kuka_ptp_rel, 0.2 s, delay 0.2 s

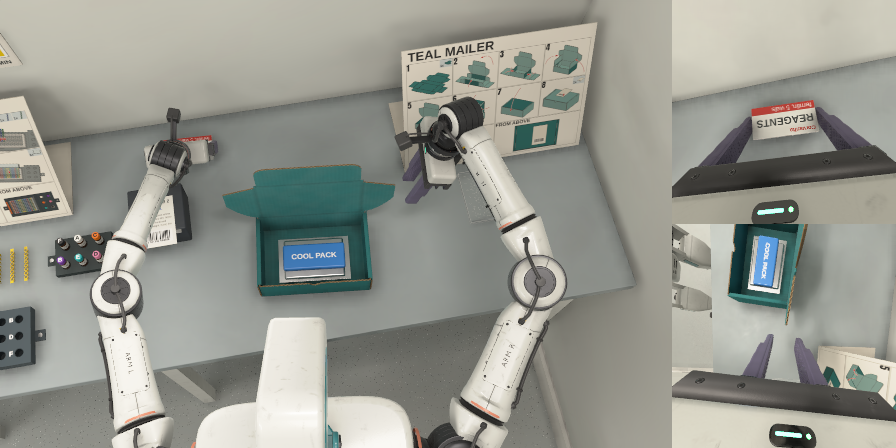R joints 112 32 -102 56 -61 97 -65, 575 -231 177, -3 23 -97, 100 1 -3, 40. L joints 91 19 -103 37 -93 53 27, 780 257 19, 54 3 -84, 6 -100 0, 114. Torso joints 296. Base. Camera -2 -46 1427, 38 -2 -93, -6 -100 0

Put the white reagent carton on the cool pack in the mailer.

R: PTP_REL {A1 -0.16, A2 0.01, A3 -0.04, A4 0.05, A5 -0.04, A6 -0.16, A7 -0.02}
L: PTP_REL {A1 6.50, A2 3.94, A3 -2.32, A4 8.87, A5 1.11, A6 3.75, A7 4.05}
L: GRIP(111.2)
SET_torso({t1 1.5})
